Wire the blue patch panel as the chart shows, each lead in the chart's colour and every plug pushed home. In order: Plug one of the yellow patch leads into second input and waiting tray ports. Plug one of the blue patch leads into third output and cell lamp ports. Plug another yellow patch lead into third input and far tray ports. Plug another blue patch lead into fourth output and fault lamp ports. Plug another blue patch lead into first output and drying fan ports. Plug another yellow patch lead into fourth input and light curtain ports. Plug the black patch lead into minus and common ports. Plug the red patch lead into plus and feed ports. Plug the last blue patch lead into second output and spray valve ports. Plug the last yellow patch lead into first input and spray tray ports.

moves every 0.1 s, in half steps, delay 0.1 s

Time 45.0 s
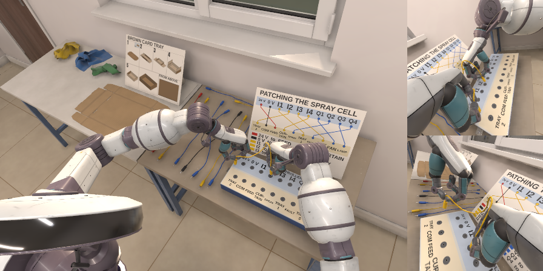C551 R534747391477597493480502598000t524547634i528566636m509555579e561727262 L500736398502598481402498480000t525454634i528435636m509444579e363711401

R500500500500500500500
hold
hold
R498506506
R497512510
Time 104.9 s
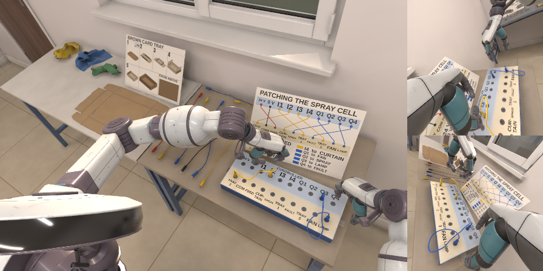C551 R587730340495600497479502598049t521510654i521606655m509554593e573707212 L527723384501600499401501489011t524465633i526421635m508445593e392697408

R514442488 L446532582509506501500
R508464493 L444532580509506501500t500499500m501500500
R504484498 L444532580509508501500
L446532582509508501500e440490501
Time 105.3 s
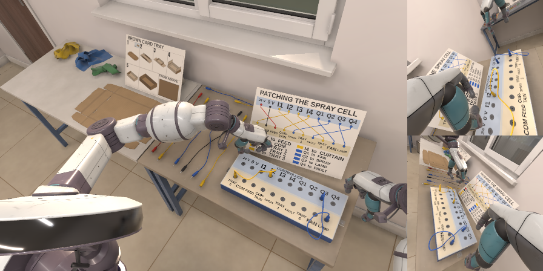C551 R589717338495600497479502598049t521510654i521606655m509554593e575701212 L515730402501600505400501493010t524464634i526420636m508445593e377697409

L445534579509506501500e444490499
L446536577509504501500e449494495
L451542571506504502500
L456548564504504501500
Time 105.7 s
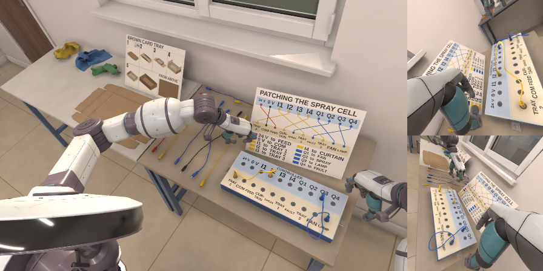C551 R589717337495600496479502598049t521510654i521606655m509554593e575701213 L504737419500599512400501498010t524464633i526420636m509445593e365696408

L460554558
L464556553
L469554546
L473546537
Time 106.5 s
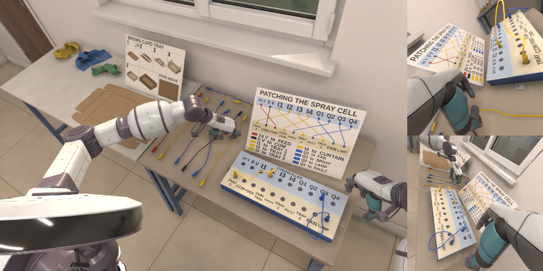C551 R589717338495600496479503598049t521510654i521606655m509554593e575701213 L491756439500599514400500500010t524464633i526420636m509445593e355700405

hold
hold
hold
Rt500501500i500498499 L500512500
Rt501504497i501494493 L500526500
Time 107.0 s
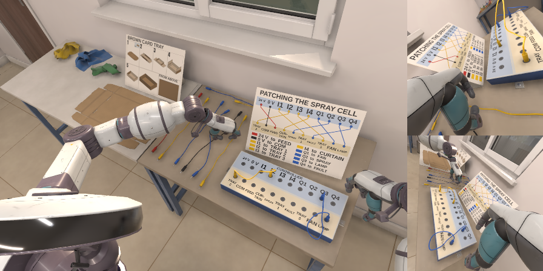C551 R589717337495600496479503598049t521510654i521605655m509554593e575701213 L491757439500599514400500500010t524464633i526420636m509445593e355701405

Rt501508490i502492487 L501544498e502510497
Rt502510483i503491484 L501552498
Rt502508483i503492488 L500550500
Rt501507490i502491494 L498544499
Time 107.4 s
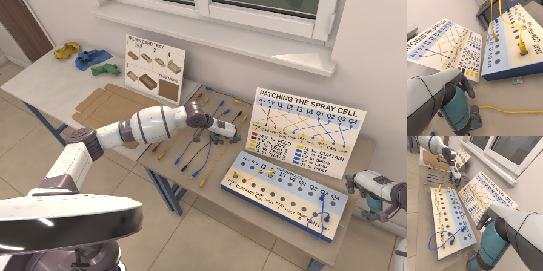C551 R589717337495600496479503598032t523521640i524593639m509554593e575701213 L491766439500599513400500500010t524464633i526420636m509445593e356703404

Rt500506496i500497498 L500534500
Rt500504499i500497500 L500526500
Rt500501500i500498500 L500516500
L500512500
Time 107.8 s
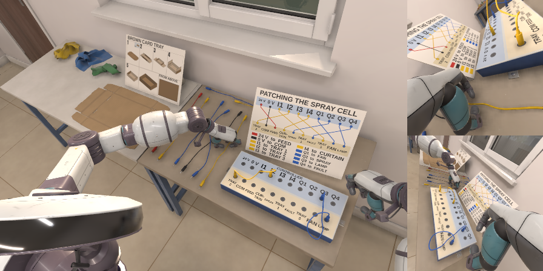C551 R589717337495600496479503598023t524528634i525588636m509554593e575701213 L491773439500599514400500500010t524464633i526420636m509445593e356706403

Rt500503500 L500506500
Rt500502499i500498499m500500499
Ri500500499
Rt500501500
Ri500501500 Lt500499500i500502500
Rm500500501 Lt500496500i500505500
hold
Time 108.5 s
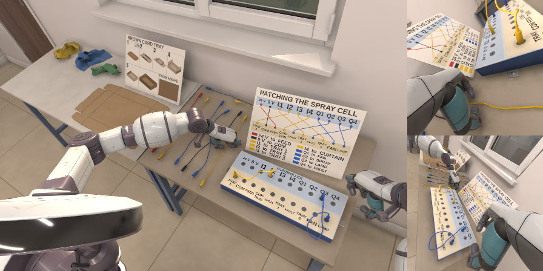C551 R589717337495600496479503598019t524530633i525586635m509554592e575701213 L491773439501599514400501500010t524464633i526420635m509445593e356707402

Lt500496500i501505500
Li501505500
Lt500498500
Lt500497500i500504501
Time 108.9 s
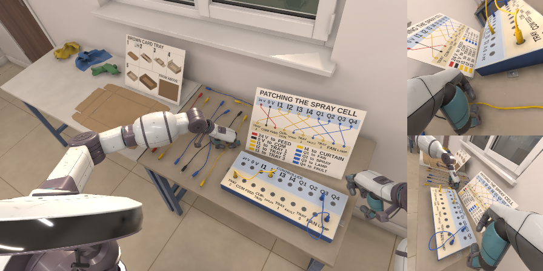C551 R589717337495600496479503598019t524530633i525586635m509554593e575701213 L491774439500599514400500500001t524459633i527428635m509445593e356707402

Lt500496500i500504501
Lt500496500i500504501
Lt500496500i500504500
Lt500496500
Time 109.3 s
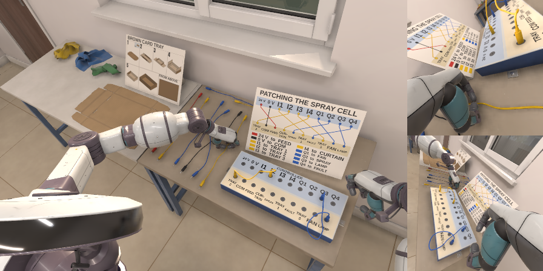C551 R589717337495600496479503598019t524530633i525586635m509554593e575701213 L491773439500599514400500500000t524455633i527432635m509445593e356707402

R495502504 L499498502t500496500i500503500
R486502509500502500500 L500490500t500496500i501504500
R475504517500504503500 L501476498t500495500i501504499
R466506522500504503500 L501464498t500495499
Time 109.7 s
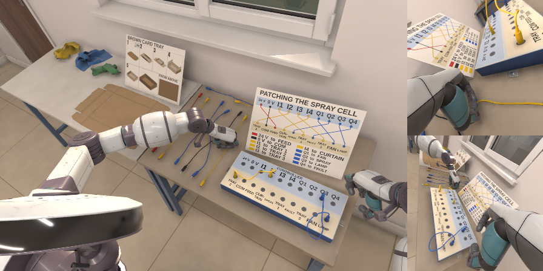C551 R588717338495600496480503598019t524530633i525586635m509554593e575702213 L491773439500599514400500500000t524452634i528435636m509445593e356706402

R456508527500504503500 L501448496t500499498i500502498
R448510534501506506500 L503434492t500497497i501505497m500500498
R438510541501508506500 L504418491t500495497i501506496m500501496e497464515
R433512545501508506500 L507408488e498460516
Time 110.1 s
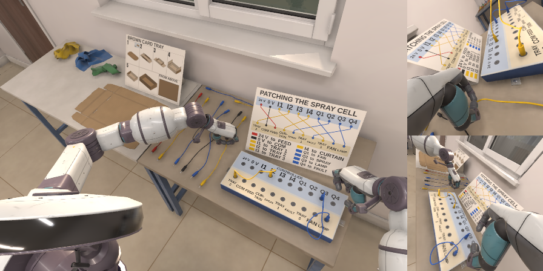C551 R577719345491600497484502599019t524530633i525586635m509554593e574707219 L491760438501599514400501500000t525451634i528436636m509445592e355701405

R429512547501508506500 L508400486m500500496e500460517
R429514547500510507500 L506398485m500500496e503462517
R427514546500510507500 L506394485m500500496e505460516
R430512545502508507500 L506392485m500500496e508458516
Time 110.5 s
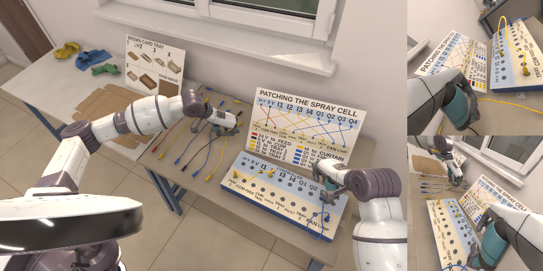C551 R562722356486599497491502600019t524530633i525586635m509554593e572714229 L492738434501599514400501500000t524451634i528435636m509446586e355692408

R430512545502508507500 L507394483m500500496e511458515
R430512545501508506500 L507394480m500500496
R429512547501508506500 L510400475497498500500m500500496
R428514544501508506500 L514410468493496500500m500499497
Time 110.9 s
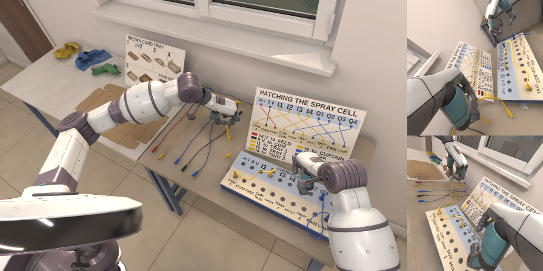C551 R546724366482598499497501600019t524530633i525586635m509554593e569720239 L494716430501599514400501500000t524451634i528435636m509446581e358684411

R435512542501508506500 L518418459490494500500
R443510538501508506500 L522426447487492498500m500499499
R453508530501506506500 L526436434482488497500e530476510
R462506525500504503500 L529444427480486497500e533476509
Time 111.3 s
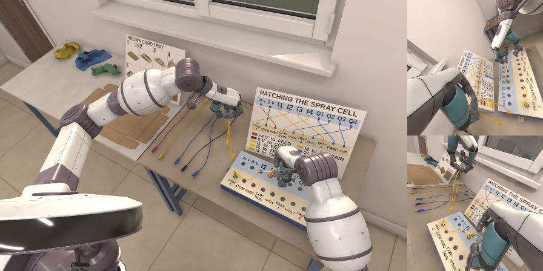C551 R533727374477597500503501600019t524530633i525586635m509554593e564726249 L498699420501600506400501494000t524451634i528435636m509445579e363679413

R473504517502504501500 L533450418477486498500
R482504511 L534456416477486498500
L531462421478486496500
L526466430480486497500
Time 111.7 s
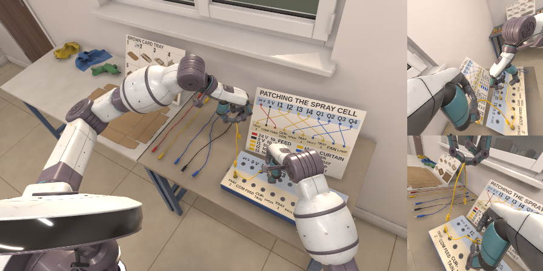C551 R528728378476597501505500600019t524530633i525586635m509554593e563727252 L503689404502600492401501485000t524451634i528435636m509445579e370677415

R500500500 L521470441482488497500
L517476453487492498500
L512484467491494499500
L510490480494496498500
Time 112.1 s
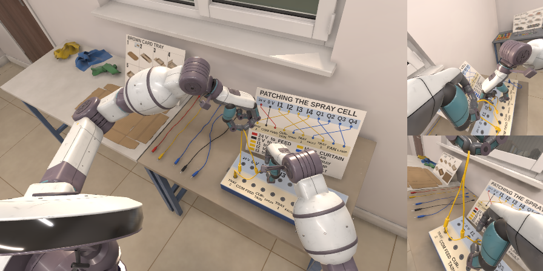C551 R527728378476597501505500600019t524530633i525586635m509554593e562727252 L508683390505598480403500476000t524451634i528435636m509445579e376676415

L504496491496498499500
hold
L500500500
hold
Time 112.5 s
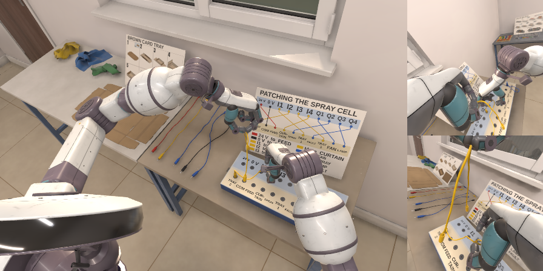C551 R527728378476597501505500600019t524530633i525586635m509554593e562727252 L509681387506597477403500474000t524451634i528435636m509445579e378676415

R500500500499500502500
hold
hold
hold
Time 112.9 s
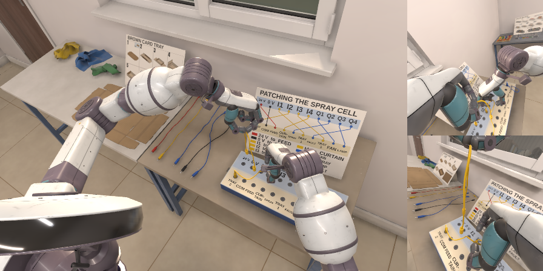C551 R527728378476597501505501600019t524530633i525586635m509554593e562727252 L509681387506597477403500474000t524451634i528435636m509445579e378677415

hold
hold
hold
hold
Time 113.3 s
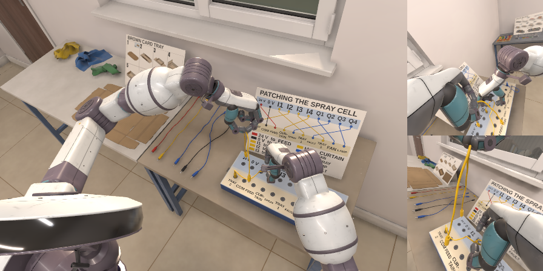C551 R527728378476597501505501600019t524530633i525586635m509554593e562727252 L509681387506597477403500474000t524451634i528435636m509445579e378677415

hold
hold
hold
hold
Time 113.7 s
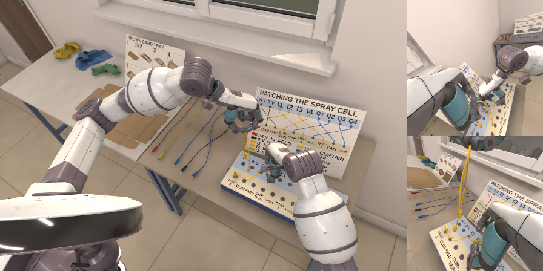C551 R527728378476597501505501600019t524530633i525586635m509554593e562727252 L509681387506597477403500474000t524451634i528435636m509445579e378677415

hold
hold
hold
hold
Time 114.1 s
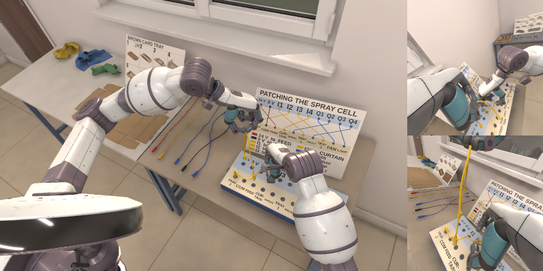C551 R527728378476597501505501600019t524530633i525586635m509554593e562727252 L509681387506597477403500474000t524451634i528435636m509445579e378677415

hold
hold
hold
hold
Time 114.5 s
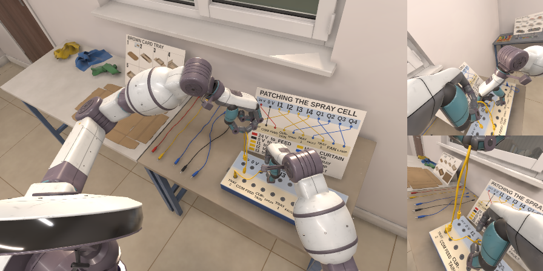C551 R527728378476597501505501600019t524530633i525586635m509554593e562727252 L509681387506597477403500474000t524451634i528435636m509445579e378677415

hold
hold
hold
hold
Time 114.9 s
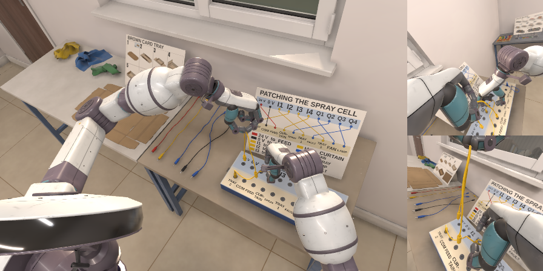C551 R527728378476597501505501600019t524530633i525586635m509554593e562727252 L509681387506597477403500474000t524451634i528435636m509445579e378677415

hold
hold
hold
hold
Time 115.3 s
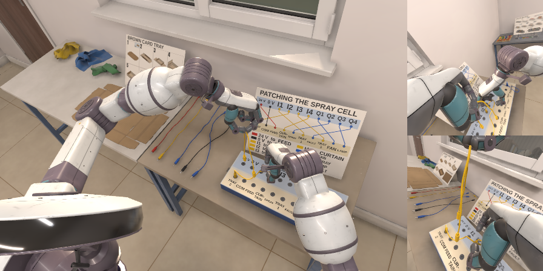C551 R527728378476597501505501600019t524530633i525586635m509554593e562727252 L509681387506597477403500474000t524451634i528435636m509445579e378677415

hold
hold
hold
hold
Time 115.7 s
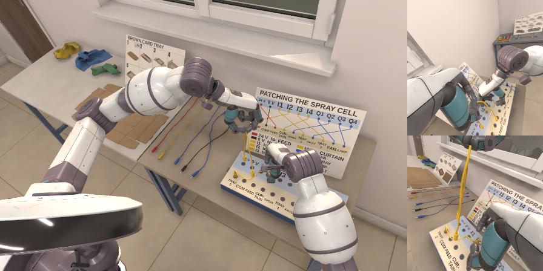C551 R527728378476597501505501600019t524530633i525586635m509554593e562727252 L509681387506597477403500474000t524451634i528435636m509445579e378677415

hold
hold
hold
hold
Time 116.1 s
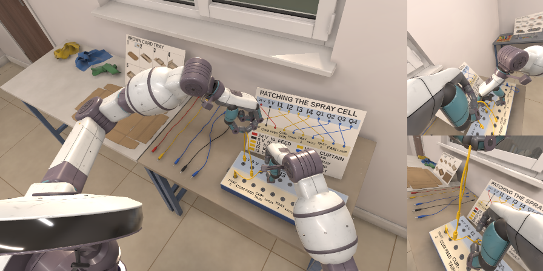C551 R527728378476597501505501600019t524530633i525586635m509554593e562727252 L509681387506597477403500474000t524451634i528435636m509445579e378677415

hold
hold
hold
hold
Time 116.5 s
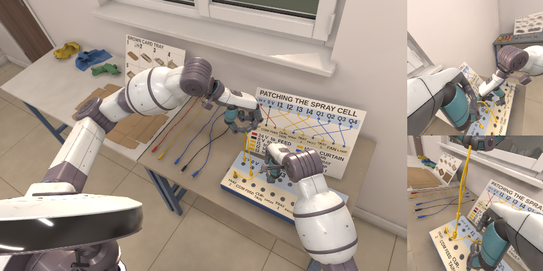C551 R527728378476597501505501600019t524530633i525586635m509554593e562727252 L509681387506597477403500474000t524451634i528435636m509445579e378677415

hold
R494498498
R488498496
R480498497
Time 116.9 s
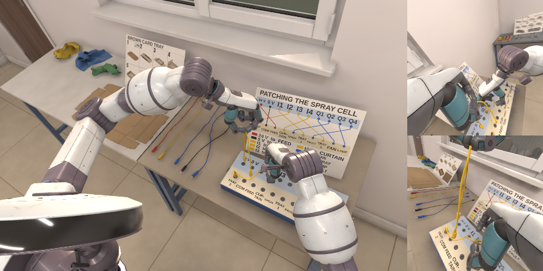C551 R527728378476597501505501600019t524530633i525586635m509554593e562727252 L509681387506597477403500474000t524451634i528435636m509445579e378677415

R474498498
R468498499
R470498500
R477500501
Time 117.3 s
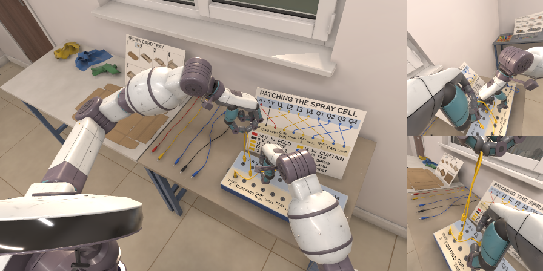C551 R522727377476597501505500600019t524530633i525586635m509554593e561729253 L509681387506597477403500474000t524451634i528435636m509445579e378677415

R486500499
hold
hold
hold
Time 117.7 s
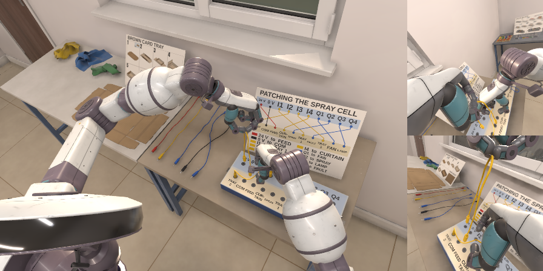C551 R518727377476597501505501600019t524530633i525586635m509554593e561729255 L509681387506597477403500474000t524451634i528435636m509445579e378676415

R495502504t500503500i500497501
R488504503t500505500i500496501
R479504505i500495500
R475502504i501495500
R478502504i501495500
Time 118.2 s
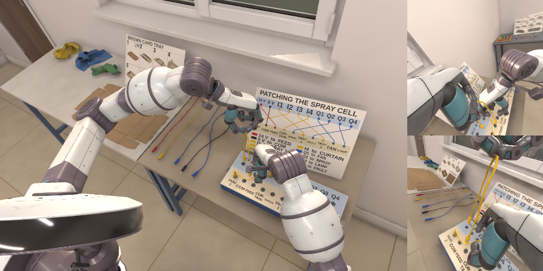C551 R515728378475597501505501600012t524535634i526581635m509554593e559731256 L509681387506597477403500474000t524451634i528435636m509445579e378677415

R483500503t500502500i501495500
R490500500t500502500i500495500
Rt500503500i500495500
Rt500503500i501495500
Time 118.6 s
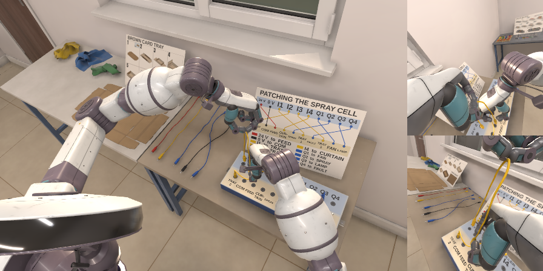C551 R512728378476597501505501600007t524537634i526575636m509554593e558731258 L509681387506597477403500474000t524451634i528435636m509445579e378677415

Rt500504500i501495500
Rt500504500i501495500
Rt500504500i500495500
Rt500505500i500496500
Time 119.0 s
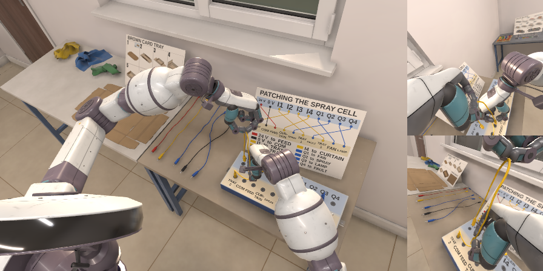C551 R512728378476597501505501600000t524541634i528569636m509554593e558731257 L509681387506597477403500474000t524451634i528435636m509445579e378677415

Rt500505499i500495499
Rt500505500i501495499
Rt500501499i500498499
Rt501504498i501496498m500500497
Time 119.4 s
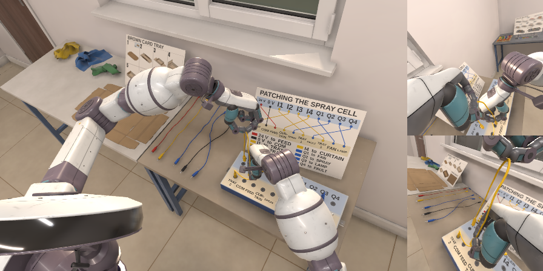C551 R512728378476597501505501600000t524545634i528565636m509554593e558731257 L509681387506597477403500474000t524451634i528435636m509445579e378677415

Rt500505497i501495497m500499496
Rm500499496
R503498500m500500496
R508492496m500500496 L493498502
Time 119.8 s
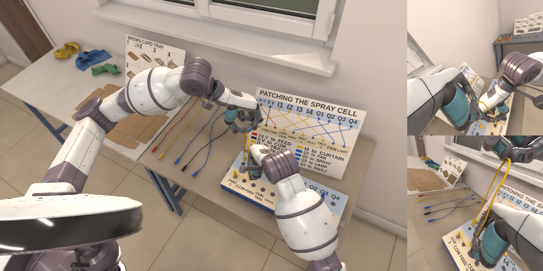C551 R512728378476597501505501600000t524545634i528565636m509553590e558731257 L509681387506597477403500474000t524451634i528435636m509445579e378677415

R514482491m500500496 L485496507
R525464483m500500496 L475492514
R534448480 L464488518
R536432482m500500496 L457482521e456486500
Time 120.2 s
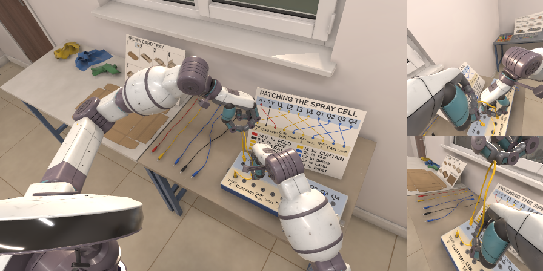C551 R515724376476597501505500600000t524545634i528565636m509553584e561729256 L506681389506597477403500474000t524451634i528435636m509445579e375676415

R531420485500500500500 L454480523500496500500
R522408494 L461472519500490500500
R516404502m500501498 L473466513500484500500
R511400508 L487462508500480500500
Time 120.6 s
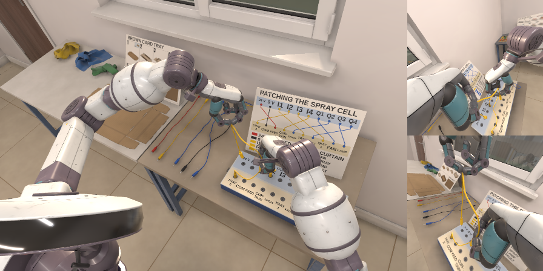C551 R522705373476597502506500600000t524545634i528565636m509554581e567718261 L497675393508597477405501469000t524451634i528435636m509445579e364672415

R509400509 L496464502499478502500
R507398508m500502499 L501472498499482502500
R504398508 L501482498502488501500
R501400508 L501490498
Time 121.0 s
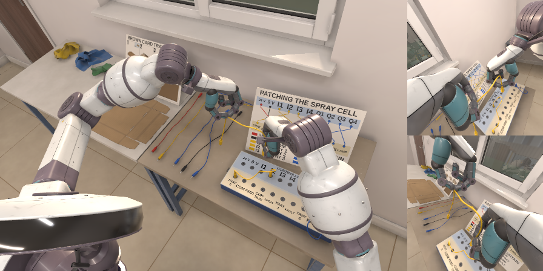C551 R524686375476597501506500600000t524545634i528565636m509555579e570710270 L496669394511597478410500457000t524451634i528435636m509445579e365669415

R499400512e526414539
R493400512e528402533
R490400510e527396524
R486412509e516414526
